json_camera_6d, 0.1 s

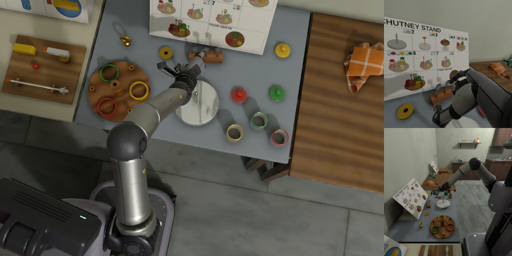R -14 -222 1326, -31 -36 88, 84 -54 7, 37, tips 13 5 95, 13 73 96, 5 37 63, -9 34 56. Base. Camera 1411, 0 -20 -98
{"arm": {"position": [-0.014, -0.222, 1.326], "rotation": [-0.450, -0.763, -0.464, 0.839, -0.539, 0.072], "gripper": 0.037, "thumb": [0.013, 0.005, 0.095], "index": [0.013, 0.073, 0.096], "middle": [0.005, 0.037, 0.063], "ring": [-0.009, 0.034, 0.056]}, "base": [0.000, 0.000, 0.000]}

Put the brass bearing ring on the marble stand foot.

{"arm": {"position": [-0.055, -0.260, 1.360], "rotation": [-0.530, -0.721, -0.446, 0.769, -0.630, 0.105], "gripper": 0.037, "thumb": [0.013, 0.005, 0.095], "index": [0.013, 0.074, 0.096], "middle": [0.005, 0.037, 0.063], "ring": [-0.009, 0.033, 0.055]}, "base": [0.000, 0.000, 0.000]}
